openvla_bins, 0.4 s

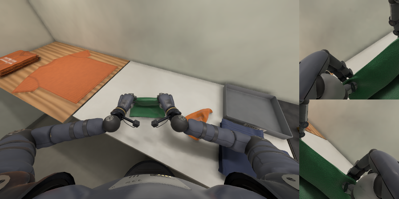R 58 10 619, -17 3 98, -21 -98 -1, 2, tips 15 43 122, 16 61 126, 3 58 126, -13 51 122, -28 53 109. L -95 11 620, 17 3 99, -21 98 1, 1, tips 18 -42 123, 21 -60 127, 3 -56 126, -13 -48 122, -27 -50 109. Base. Head 0 52. Camera 567, 0 -62 -78

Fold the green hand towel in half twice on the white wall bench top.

128 106 129 130 128 128 0 128 128 128 128 128 128 128 128 128 128 128 128 128 128 128 128 103 130 130 128 128 0 128 128 128 128 128 128 128 128 128 128 128 128 128 128 128 128 128 128 128 128
